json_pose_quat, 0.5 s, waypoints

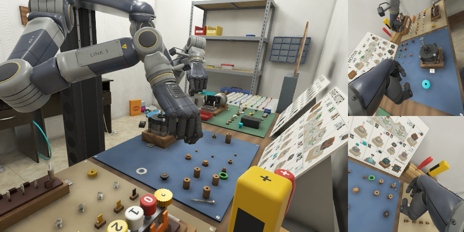R 564 -209 128, 0 1 -100, 96 -27 -1, 7, tips 18 31 107, 18 63 108, 6 44 74, -10 41 66, -21 39 59. L 410 137 156, 0 0 -100, -56 83 0, 9, tips 18 -30 106, 18 -64 108, 6 -44 74, -10 -40 66, -21 -39 60. Base. Camera 764 -585 332, -49 82 -32, 85 53 6
{"right": {"position": [0.564, -0.209, 0.128], "rotation": [0.004, -0.795, -0.606, 0.000], "gripper": 0.007, "thumb": [0.018, 0.031, 0.107], "index": [0.018, 0.063, 0.108], "middle": [0.006, 0.044, 0.074], "ring": [-0.010, 0.041, 0.066], "little": [-0.021, 0.039, 0.059]}, "left": {"position": [0.410, 0.137, 0.156], "rotation": [0.002, 0.293, -0.956, 0.002], "gripper": 0.009, "thumb": [0.018, -0.030, 0.106], "index": [0.018, -0.064, 0.108], "middle": [0.006, -0.044, 0.074], "ring": [-0.010, -0.040, 0.066], "little": [-0.021, -0.039, 0.060]}, "base": [0.000, 0.000, 0.000]}

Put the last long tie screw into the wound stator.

{"right": {"position": [0.616, -0.225, 0.068], "rotation": [0.002, -0.935, -0.354, -0.001], "gripper": 0.008, "thumb": [0.018, 0.031, 0.106], "index": [0.018, 0.063, 0.107], "little": [-0.021, 0.039, 0.060]}, "left": {"position": [0.410, 0.140, 0.153], "rotation": [0.002, 0.293, -0.956, 0.000], "gripper": 0.010, "index": [0.018, -0.064, 0.107]}}
